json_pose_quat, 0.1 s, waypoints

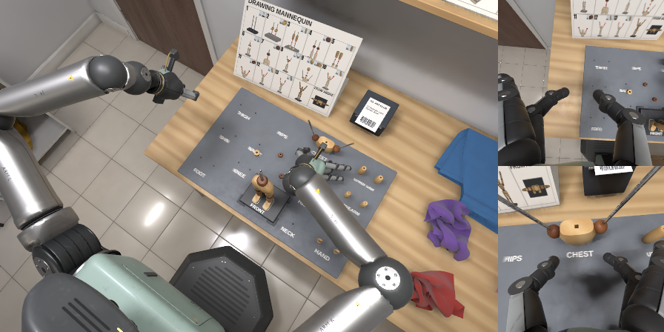R 690 -88 69, 69 0 -72, -1 -100 0, 69, tips 0 -44 145, 23 102 129, 0 43 147, -23 101 131. L 595 338 265, 50 0 -87, -1 -100 0, 36, tips 0 28 145, 23 -100 131, 0 -26 147, -23 -102 129. Base. Camera 304 -163 1049, 22 25 -94, 55 -83 -9
{"right": {"position": [0.690, -0.088, 0.069], "rotation": [0.001, 0.928, -0.004, 0.373], "gripper": 0.069, "thumb": [0.000, -0.044, 0.145], "index": [0.023, 0.102, 0.129], "middle": [0.000, 0.043, 0.147], "ring": [-0.023, 0.101, 0.131]}, "left": {"position": [0.595, 0.338, 0.265], "rotation": [0.001, 0.966, -0.003, 0.258], "gripper": 0.036, "thumb": [0.000, 0.028, 0.145], "index": [0.023, -0.100, 0.131], "middle": [0.000, -0.026, 0.147], "ring": [-0.023, -0.102, 0.129]}, "base": [0.000, 0.000, 0.000]}

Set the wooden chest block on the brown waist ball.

{"right": {"position": [0.691, -0.086, 0.066], "rotation": [-0.001, 0.927, -0.005, 0.374], "gripper": 0.071, "thumb": [0.000, -0.045, 0.145], "ring": [-0.023, 0.103, 0.129]}, "left": {"index": [0.023, -0.103, 0.128], "middle": [0.000, -0.026, 0.146], "ring": [-0.023, -0.103, 0.130]}}
